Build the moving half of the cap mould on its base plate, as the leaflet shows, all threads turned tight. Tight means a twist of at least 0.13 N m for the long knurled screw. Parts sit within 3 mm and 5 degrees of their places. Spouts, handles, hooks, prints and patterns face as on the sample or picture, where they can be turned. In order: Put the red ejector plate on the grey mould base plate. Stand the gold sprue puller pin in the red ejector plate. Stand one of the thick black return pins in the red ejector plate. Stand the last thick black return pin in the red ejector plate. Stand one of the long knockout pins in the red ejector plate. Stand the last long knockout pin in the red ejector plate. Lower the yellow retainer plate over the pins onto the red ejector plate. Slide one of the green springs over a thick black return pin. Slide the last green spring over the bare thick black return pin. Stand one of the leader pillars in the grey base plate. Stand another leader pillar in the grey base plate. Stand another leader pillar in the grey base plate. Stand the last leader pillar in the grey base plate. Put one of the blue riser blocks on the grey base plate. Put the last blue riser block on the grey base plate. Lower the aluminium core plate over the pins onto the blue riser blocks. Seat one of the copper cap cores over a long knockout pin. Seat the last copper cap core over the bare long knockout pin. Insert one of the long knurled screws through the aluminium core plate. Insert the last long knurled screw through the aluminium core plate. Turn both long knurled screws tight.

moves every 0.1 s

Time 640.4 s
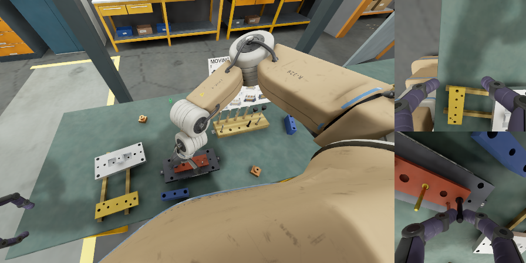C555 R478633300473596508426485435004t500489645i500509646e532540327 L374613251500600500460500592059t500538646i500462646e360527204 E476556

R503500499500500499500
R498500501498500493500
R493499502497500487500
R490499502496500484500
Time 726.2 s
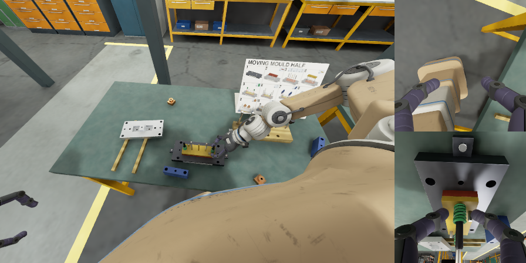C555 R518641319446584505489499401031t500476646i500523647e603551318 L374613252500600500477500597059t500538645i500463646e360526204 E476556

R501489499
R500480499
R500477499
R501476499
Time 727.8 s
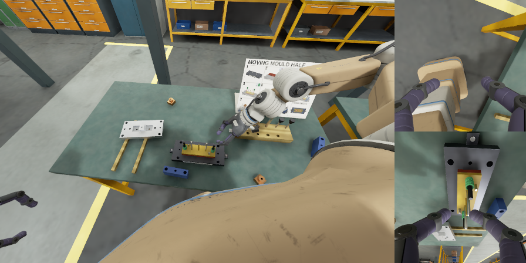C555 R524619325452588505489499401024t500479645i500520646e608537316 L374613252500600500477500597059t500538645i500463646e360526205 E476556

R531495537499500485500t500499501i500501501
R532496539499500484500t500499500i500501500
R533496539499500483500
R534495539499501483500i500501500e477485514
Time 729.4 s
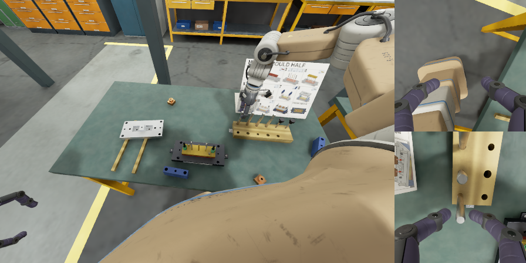C555 R556625361500600500488500401025t500479646i500520646e590531327 L374613252500600500477500597059t500538645i500463646e360526204 E476556

R501499499
hold
Rt500504500i500496500
hold
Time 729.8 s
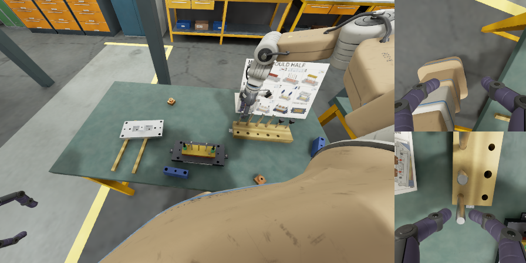C555 R556625361500600500488500401021t500481646i500519646e590531327 L374613252500600500477500597059t500538645i500463646e360526204 E476556

R500498499t500504500i500496500
Rt500504500i500496500
Rt500504500i500496500
Rt500502500i500498500
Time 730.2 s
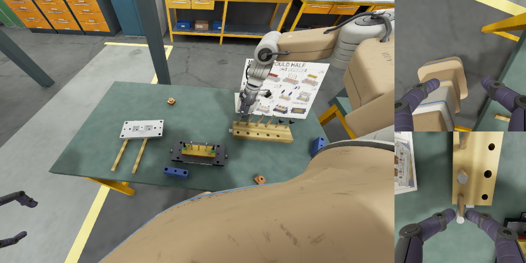C555 R556625361500600500488500401012t500486646i500514646e590531327 L374613252500600500477500597059t500538645i500463646e360526204 E476556

Rt500503499i500495498
Rt500508497i500488495
Rt500512495i500481492
Rt500512495
hold
Rt500512495
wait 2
R501498498
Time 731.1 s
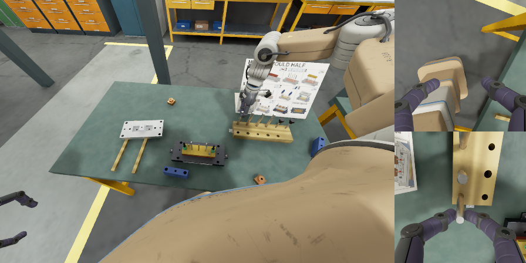C555 R556625361500600500488500401008t500487645i500512646e590531327 L374613252500600500477500597059t500538645i500463646e360526204 E476556

hold
hold
hold
R501490499
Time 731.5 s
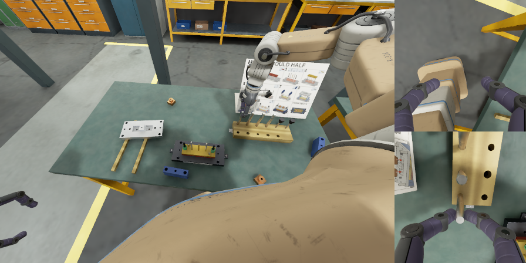C555 R556624361500600500488500401008t500487645i500512646e590531327 L374613252500600500477500597059t500538645i500463646e360526204 E476556

R501481499
R500476499
R497477497
R484484493
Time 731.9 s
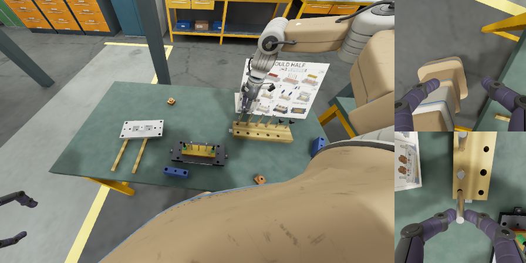C555 R554615361500600500488500401008t500487645i500512646e591527326 L374613252500600500477500597059t500538645i500463646e360526204 E476556

R470492488e481493507
R458497484500500500500e472489509
R454498482e468492509
R452498481e464497509
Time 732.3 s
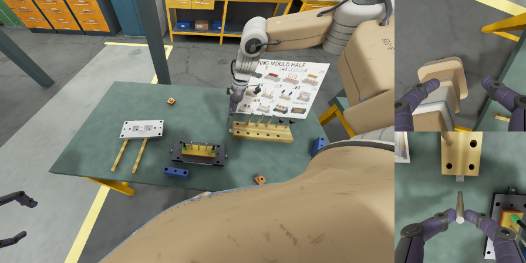C555 R536614354500600500488500401008t500487645i500512646e581523330 L374613252500600500477500597059t500538645i500463646e360526204 E476556

R452499481
R452499481
R453498481
R452498481e455496500
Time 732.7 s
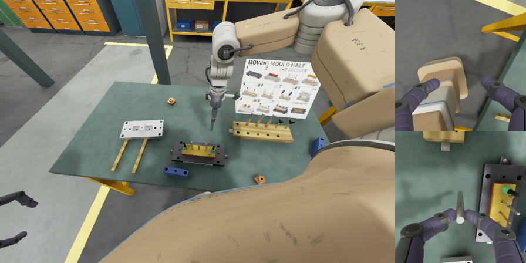C555 R515615347500600500488500401008t500487645i500512646e564524332 L374613252500600500477500597059t500538645i500463646e360526204 E476556

R453498481e454495497
R454498482e454498494
R454498482e454501491
R456498482
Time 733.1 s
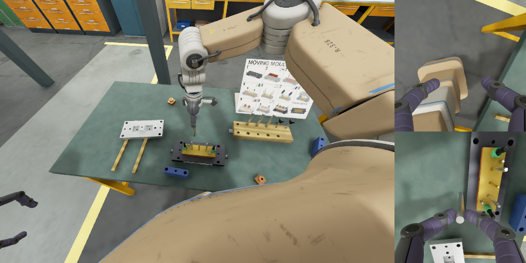C555 R493615339500600500488500401008t500487645i500512646e544522330 L374613252500600500477500597059t500538645i500463646e360526204 E476556

R460497484
R467498487
R473500489
R484504493
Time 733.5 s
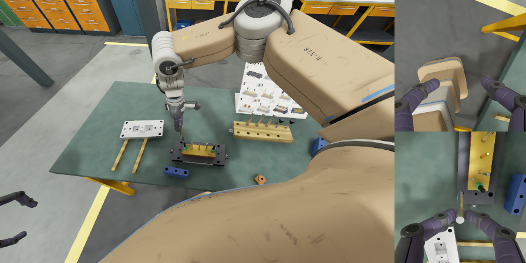C555 R479615334500600500488500401008t500487645i500512646e530524325 L375613252500600500477500597059t500538645i500463646e361526204 E476556

R494506496
R500504499
hold
R502498499
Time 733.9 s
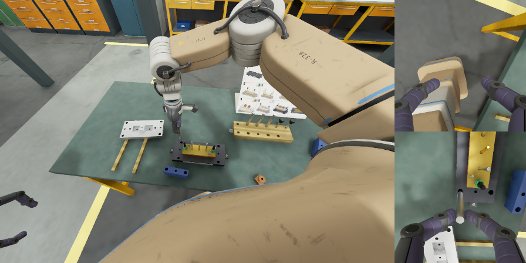C555 R478617334500600500488500401008t500487645i500512646e527526324 L375613252500600500477500597059t500538645i500463646e360526204 E476556

hold
hold
hold
R503499500
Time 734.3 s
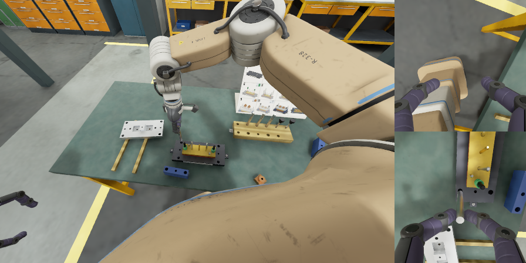C555 R478617334500600500488500401008t500487645i500512646e528526325 L375613252500600500477500597059t500538645i500463646e360526204 E476556

hold
hold
hold
R502502499
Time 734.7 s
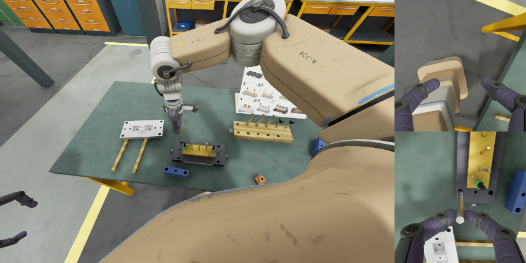C555 R479617334500600500488500401008t500487645i500512646e528526325 L375613252500600500477500597059t500538645i500463646e360526204 E476556

R502506499
R502507499
R502506499
R502505499
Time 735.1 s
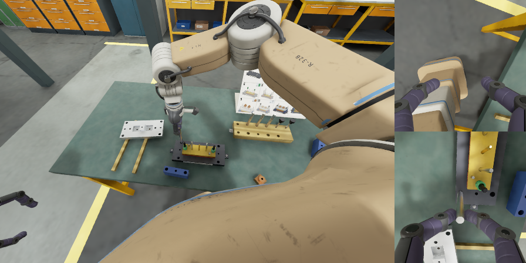C555 R479621334500600500488500401008t500487645i500512646e528528325 L375613252500600500477500597059t500538645i500463646e360526204 E476556

R502504499
R502504499
R502503499
R502503499
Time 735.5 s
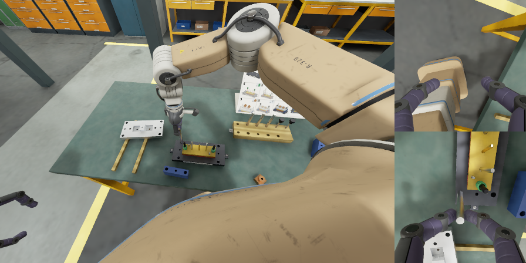C555 R479622334500600500488500401007t500488645i500512646e527529325 L375613252500600500477500597059t500538645i500463646e360526205 E476556

R502503499
hold
hold
R503497499
R503492499
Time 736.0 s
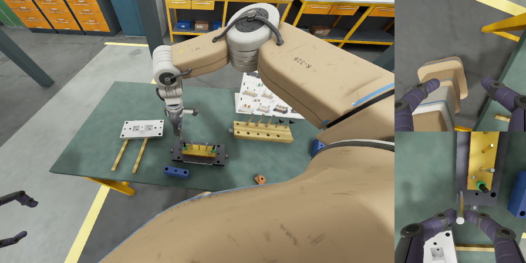C555 R479622334500600500488500401008t500487645i500512646e527529325 L375613252500600500477500597059t500538645i500463646e360526205 E476556

R502488499
R501486498
R502490498
hold
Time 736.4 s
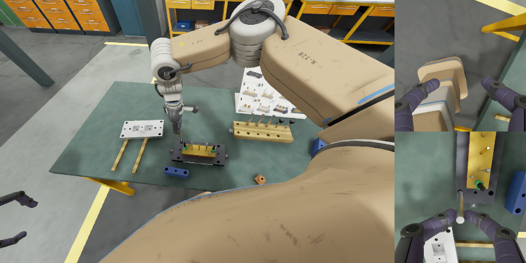C555 R479617334500600500488500401008t500487645i500512646e528526325 L375613252500600500477500597059t500538645i500463646e360526204 E476556

hold
hold
R501502499
R501505499
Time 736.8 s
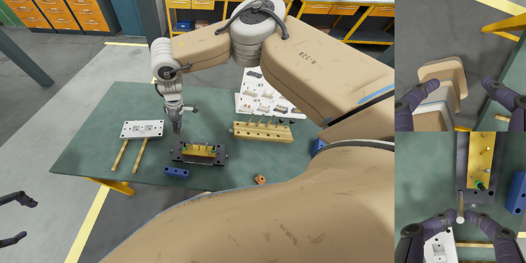C555 R479618334500600500488500401008t500487645i500512646e528526325 L375613252500600500477500597059t500538645i500463646e360526204 E476556

R501506500
R501506500
R501505499
R502504499
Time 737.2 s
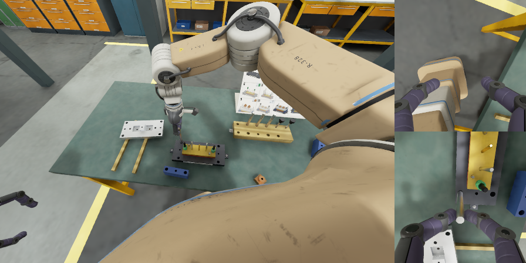C555 R478621334500600500488500401008t500487645i500512646e527529325 L375613252500600500477500597059t500538645i500463646e360526204 E476556

R502503499
R502503499
hold
hold
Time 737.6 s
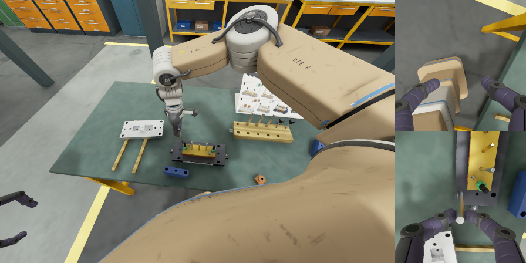C555 R478622334500600500488500401008t500487645i500512646e527530325 L375613252500600500477500597059t500538645i500463646e360526204 E476556

hold
R502503499t500520490i500472485
R502506499t500530482i500459472
R502508499t500531480i500458469
R502508499i500457469
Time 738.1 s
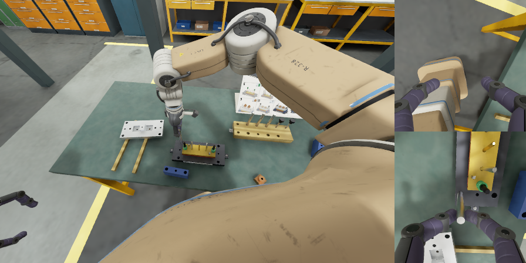C555 R478624334500600500488500401006t500489644i500512645e527531325 L375613252500600500477500597059t500538645i500463646e360526205 E476556

R502509499t500529481
R502509500
hold
hold
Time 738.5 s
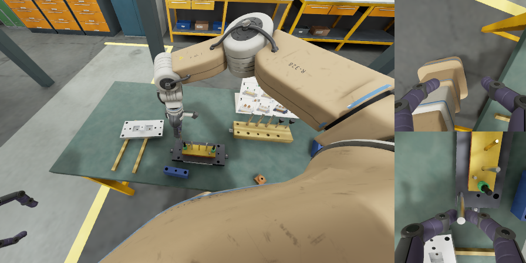C555 R478626335500600500488500401006t500490644i500512645e526532325 L375613252500600500477500597059t500538645i500463646e360526205 E476556

R502502499
R502499500
hold
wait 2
Rt500516493i500475488
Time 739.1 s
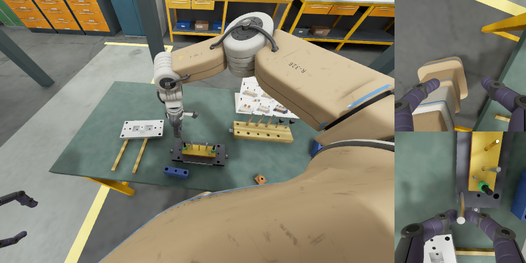C555 R478626335500600500488500401006t500489645i500512645e526532324 L375613252500600500477500597059t500538645i500463646e360526204 E476556

Rt500501500i500499500
Rt500498500i500502500
Rt500496499i500504500
R502500499t500496499i500504500
R502499499
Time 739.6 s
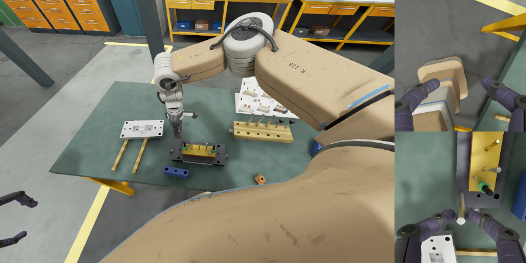C555 R478626335500600500488500401015t500484644i500516646e526532324 L375613252500600500477500597059t500538645i500463646e360526204 E476556

hold
Rt500498501i500502500
Rt500497502i500502501
Rt500497502
Rt500497501i500502500
Ri500501500
R502494499
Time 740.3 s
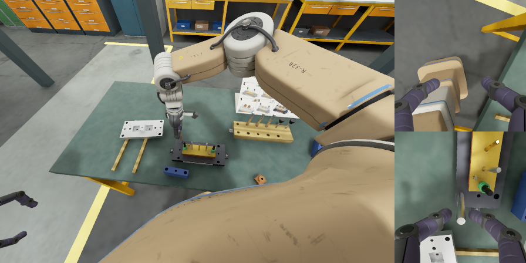C555 R478626335500600500488500401023t500480646i500520646e526532324 L375613252500600500477500597059t500538645i500463646e360526204 E476556

R502486499
R502479499
R502476499
R509480501
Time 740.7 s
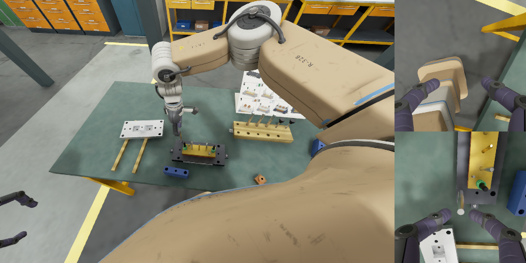C555 R478618335500600501488500401024t500479646i500520646e528527325 L375613252500600500477500597059t500538645i500463646e360526204 E476556

R521487505e517487507
R534494510
R545498512
R550500513
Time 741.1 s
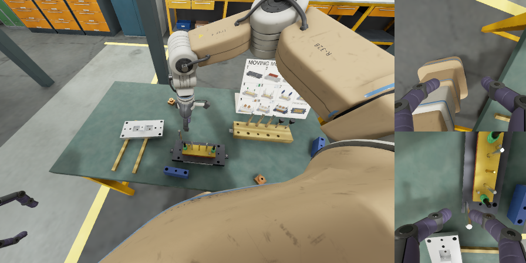C555 R491616338499600500488500401024t500479646i500520646e541523330 L375613252500600500477500597059t500538645i500463646e361526204 E476556

R552501514
R551501513
R551500514
R551499514
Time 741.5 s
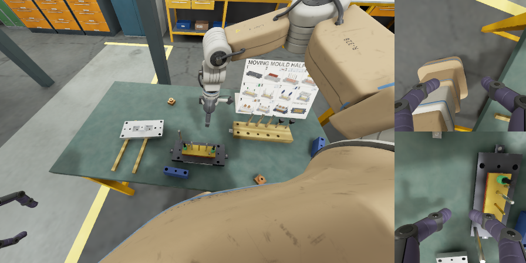C555 R513616344499600500488500401024t500479646i500520646e561523332 L374613252500600500477500597059t500538645i500463646e360526204 E476556

R551500514
R551500514e538497495
R551499514
R551498514
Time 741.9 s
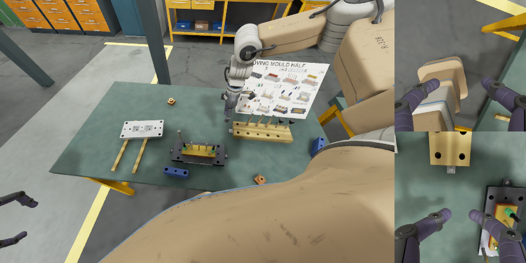C555 R535617351499600500488500401024t500479646i500520646e580522330 L374613252500600500477500597059t500538645i500463646e360526204 E476556

R550499513
R549499513
R547499513
R542498512
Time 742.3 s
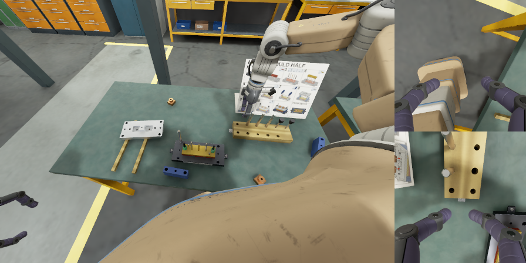C555 R557617357499600500488500401024t500479646i500520646e594523325 L374613252500600500477500597059t500538645i500463646e360526204 E476556

R536499510
R526502506
R515506503
R507510501
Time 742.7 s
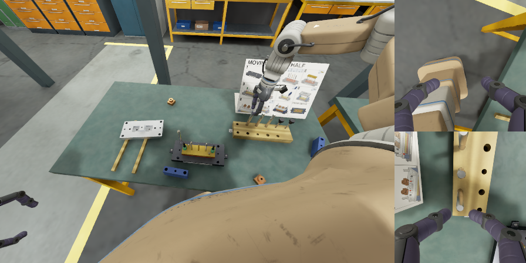C555 R568618360499600500488500401024t500479646i500520646e599525322 L374613252500600500477500597059t500538645i500463646e360526204 E476556

R502512500
R500512499
R500512498
R500508499
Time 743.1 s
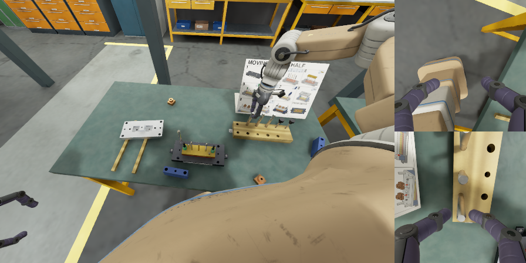C555 R569624360500600500488500401024t500479646i500520646e598528323 L374613252500600500477500597059t500538645i500463646e360526204 E476556

hold
hold
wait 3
R499499498
hold
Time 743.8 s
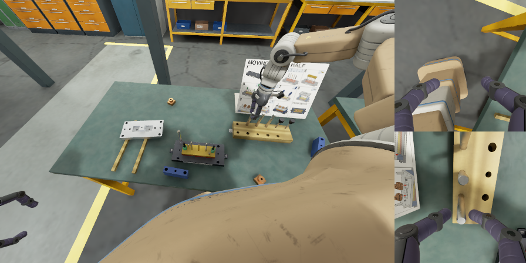C555 R569625360500600500488500401024t500479646i500520646e598528323 L374613252500600500477500597059t500538645i500463646e360526204 E476556

hold
hold
R500498499t500505500i500495500
hold
Rt500505500i500495500
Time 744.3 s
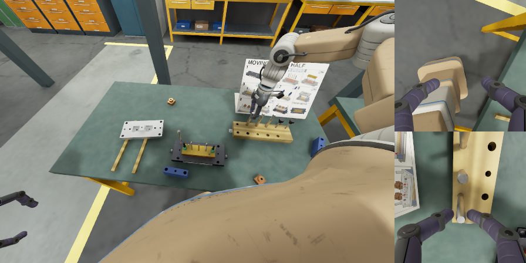C555 R568625360500600500488500401016t500483646i500516647e598528323 L374613252500600500477500597059t500538645i500463646e360526204 E476556

Rt500505500i500495500
Rt500502499i500496499
Rt500506497i500490496
Rt500511496i500484493
Rt500513495i500482492
hold
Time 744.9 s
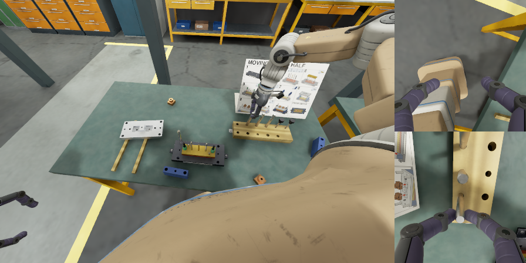C555 R568625360500600500488500401008t500488645i500512646e598528323 L374613252500600500477500597059t500538645i500463646e360526204 E476556

hold
R500489498
R500480498
R500476498
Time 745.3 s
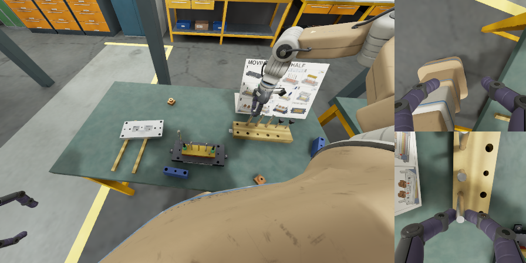C555 R568620360500600500488500401008t500488645i500512646e599527322 L374613252500600500477500597059t500538645i500463646e360526204 E476556

R497474497
R486474491
R472476484
R462479478
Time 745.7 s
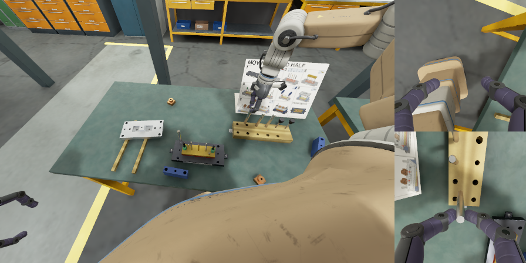C555 R560610355500600501488501401008t500488645i500512646e599522322 L374613252500600500477500597059t500538645i500463646e360526204 E476556

R457480474e477486509
R456482473e473482509
R455483472e471483509
R456483472e466483508
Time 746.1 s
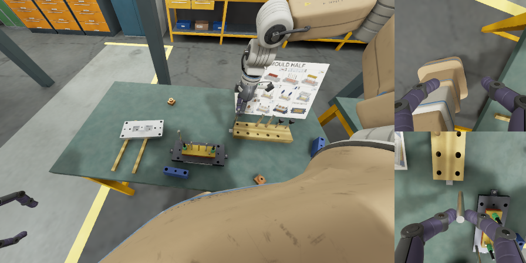C555 R540603344500600501488501401008t500488645i500512646e589515325 L374613252500600500477500597059t500538645i500463646e360526204 E476556

R456483473e464480506
R456484472e461482504
R456484472e460485503
R456485473e459488501
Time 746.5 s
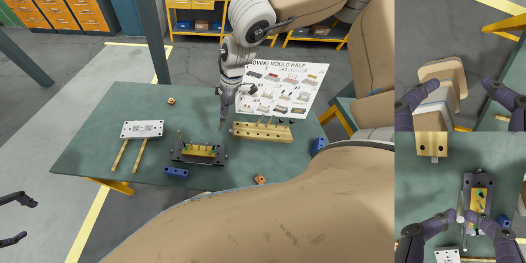C555 R520596333500600501488501401008t500488645i500512646e573507327 L374613252500600500477500597059t500538645i500463646e360526204 E476556

R454486473
R455488473
R455490474
R455495475
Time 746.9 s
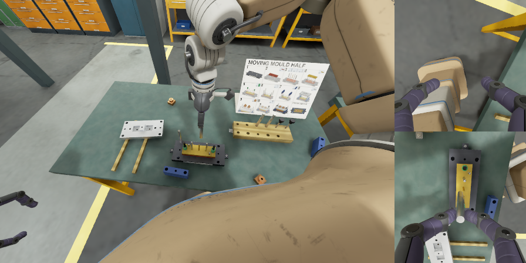C555 R500592322500600501488501401008t500488645i500512646e553503326 L374613252500600500477500597059t500538645i500463646e360526204 E476556

R453500476
R456510480
R460520483e456514488
R469532489e463521491
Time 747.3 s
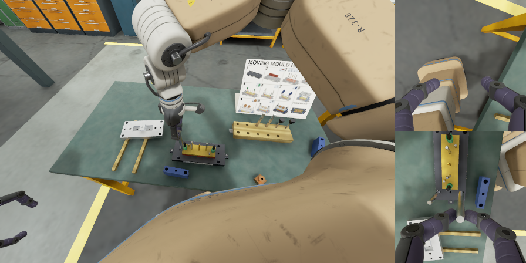C555 R480598314501600500488500401008t500488645i500512646e532507322 L375613252500600500477500597059t500538645i500463646e361526204 E476556

R479538494e472527495
R489537498
R497530500
R501522501
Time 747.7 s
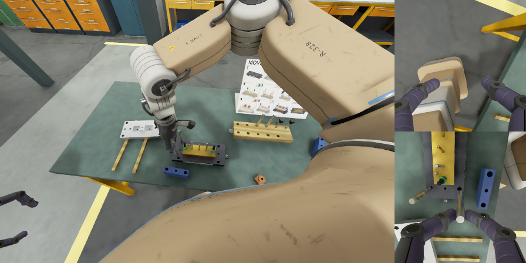C555 R475614313500600500488500401008t500488645i500512646e523518320 L375613252500600500477500597059t500538645i500463646e361526204 E476556

R502515500
R502508499
hold
hold
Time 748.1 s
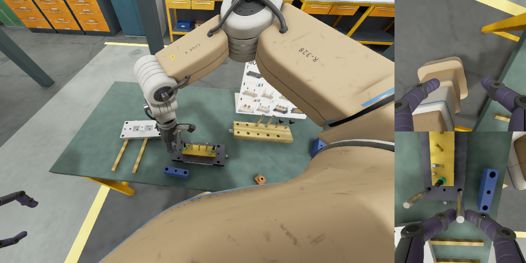C555 R475617313500600500488500401008t500488645i500512646e523521321 L375613252500600500477500597059t500538645i500463646e361526204 E476556

hold
hold
hold
R503499500
